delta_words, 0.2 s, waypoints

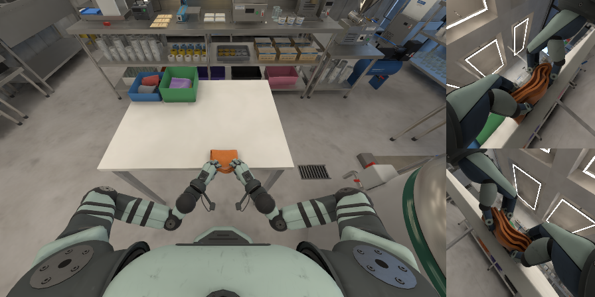R 43 592 299, -36 66 66, -32 -75 58, 11, tips 13 30 104, 18 53 105, 3 53 105, -10 49 103. L -23 588 297, 38 66 65, -32 75 -58, 8, tips 13 -26 105, 19 -46 106, 3 -46 107, -11 -41 104. Base. Head 0 56. Camera 1410, 0 83 56, 100 0 0

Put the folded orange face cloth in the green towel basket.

R right 0 close 11t500508498i500494498m500497499r500498499 L down 2 tipaway 0 close 8t501484495i498510496m501506497r501504498
